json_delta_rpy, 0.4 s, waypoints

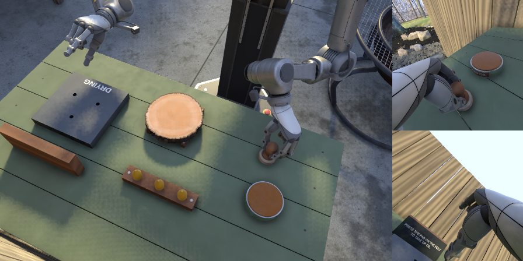R 562 -374 188, 85 -8 -52, 52 8 85, 71, tips 9 -9 133, 16 110 135, 6 47 80, -11 44 72. L 526 230 46, 30 -12 -95, -38 -93 0, 18, tips 15 -32 134, 26 -65 136, 8 -67 136, -11 -47 60. Base. Camera 999 162 791, -50 -18 -85, -41 91 4

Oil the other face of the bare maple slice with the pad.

{"right": {"position": {"x": 37.0, "y": 59.9, "z": -18.5}, "rotation": {"roll": 18.5, "pitch": 8.6, "yaw": -5.0}, "grip": 0.35, "thumb": {"thumb_x": 0.6, "thumb_y": 28.3, "thumb_z": 3.6}, "index": {"index_x": 1.0, "index_y": -28.9, "index_z": 3.9}, "middle": {"middle_x": 0.0, "middle_y": 0.0, "middle_z": -3.0}, "ring": {"ring_x": 0.0, "ring_y": 0.0, "ring_z": -3.0}}, "left": {"position": {"x": -1.5, "y": 1.3, "z": 0.6}, "grip": 0.20, "thumb": {"thumb_x": -0.2, "thumb_y": 2.1, "thumb_z": 0.1}, "index": {"index_x": 0.1, "index_y": -1.9, "index_z": 0.1}, "middle": {"middle_x": 0.0, "middle_y": -2.0, "middle_z": 0.0}, "ring": {"ring_x": 0.0, "ring_y": -0.1, "ring_z": 0.0}}, "base": {"forward": -0.2, "left": 0.0, "turn_left": 0.0}}
